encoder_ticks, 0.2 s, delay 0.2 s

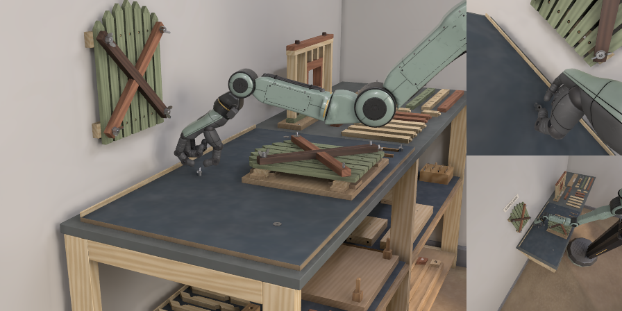R joints -11 37 67 2 -67 -4, 798 168 33, 0 0 -100, 97 25 0, 10, tips 22 35 129, 23 77 130, 8 52 89, -14 48 80. Torso joints 646. Base. Camera -33 1626 580, 43 -86 -29, -90 -44 -2
1921,2468,2809,2072,1287,2006,10,22,35,129,23,77,130,8,52,89,-14,48,80,646,0,0,2048

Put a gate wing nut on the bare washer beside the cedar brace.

1922,2465,2773,2087,1327,1983,10,22,35,128,23,78,130,8,52,89,-14,48,79,646,0,0,2048
